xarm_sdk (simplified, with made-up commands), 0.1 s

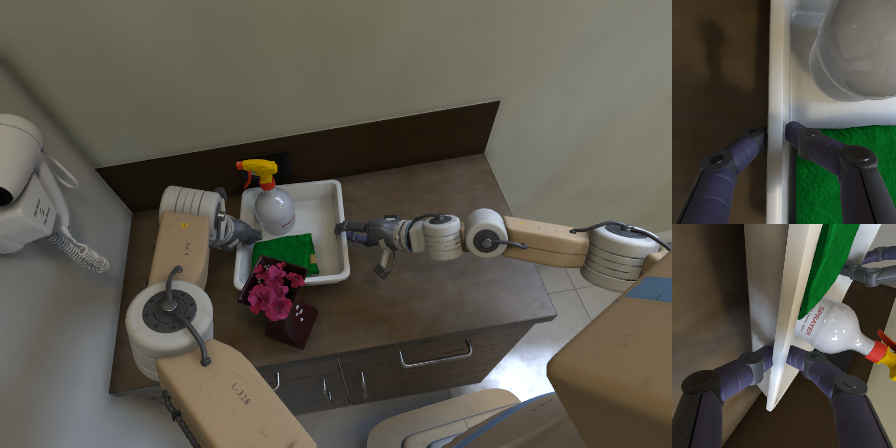R 543 179 63, 56 67 -48, 11 51 85, 2, tips 0 -12 145, 0 6 147. L 590 388 53, 33 -12 -93, -12 -99 9, 0, tips 0 7 145, 0 -5 146. Camera 73 250 843, 53 -7 -84, -25 -96 -8
right.set_servo_cartesian([543.0, 179.3, 62.9, 119.4, 12.4, 147.2])
right.set_gripper_position(11)
right.move_thumb(0.0, -12.2, 144.5)
right.move_index(0.0, 5.9, 146.7)
left.set_servo_cartesian([589.8, 388.2, 52.5, 174.5, -20.2, -4.9])
left.set_gripper_position(0)
left.move_thumb(0.0, 7.3, 144.7)
left.move_index(0.0, -5.4, 145.9)

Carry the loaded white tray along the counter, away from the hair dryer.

right.set_servo_cartesian([542.6, 167.6, 48.5, 118.9, 12.2, 147.1])
right.set_gripper_position(0)
right.move_thumb(0.0, 5.7, 135.5)
right.move_index(0.0, -26.0, 124.7)
left.set_servo_cartesian([589.9, 375.9, 37.8, 174.5, -20.4, -5.2])
left.move_thumb(0.0, -13.4, 133.5)
left.move_index(0.0, 26.3, 124.5)
